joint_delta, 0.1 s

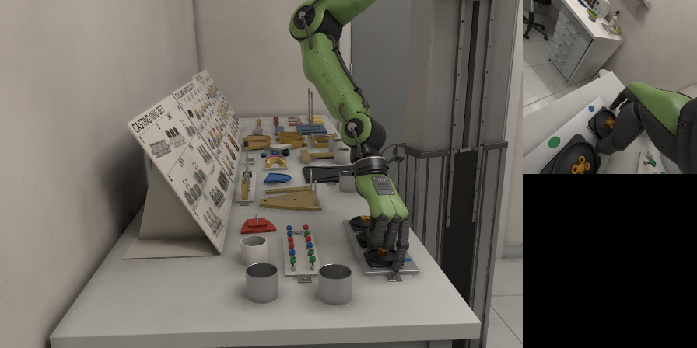R joints -45 40 97 -18 37, 219 -399 23, 0 -13 -99, 100 -4 0, 46, tips 15 6 125, 15 90 125, 6 44 68, -10 40 62. Torso joints 928. Base. Camera 888 -817 406, -92 27 -28, 30 95 -4

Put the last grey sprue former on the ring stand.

R495507508496507498t500501500i500499500m500500505r500500503 B500500500
